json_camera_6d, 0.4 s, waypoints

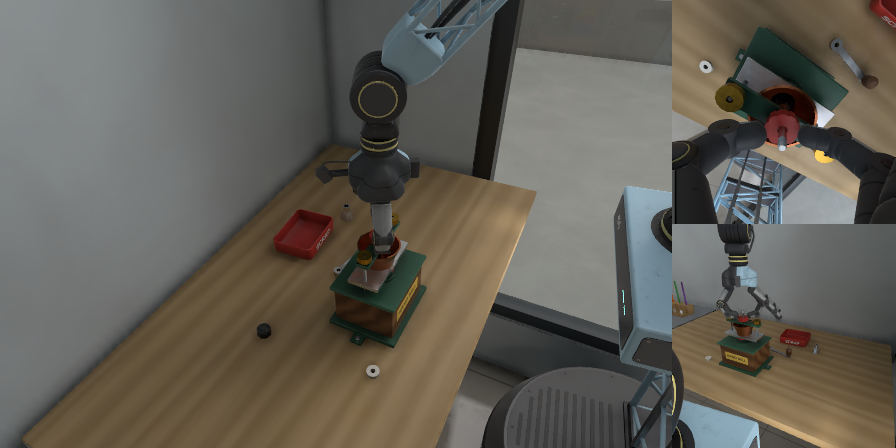R 77 17 879, 5 77 64, -2 -64 77, 28, tips 0 -29 158, 30 124 157, 0 23 160, -30 124 157. Camera 767, -6 -77 -63
{"arm": {"position": [0.077, 0.017, 0.879], "rotation": [-0.998, 0.058, 0.016, -0.024, -0.635, 0.772], "gripper": 0.028, "thumb": [0.000, -0.029, 0.158], "index": [0.030, 0.124, 0.157], "middle": [0.000, 0.023, 0.160], "ring": [-0.030, 0.124, 0.157]}}

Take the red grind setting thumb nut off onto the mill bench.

{"arm": {"position": [0.078, 0.018, 0.879], "rotation": [-0.998, 0.062, 0.011, -0.031, -0.634, 0.772], "gripper": 0.013, "thumb": [0.000, -0.024, 0.157], "index": [0.030, 0.120, 0.160], "middle": [0.000, 0.015, 0.157], "ring": [-0.030, 0.118, 0.162]}}
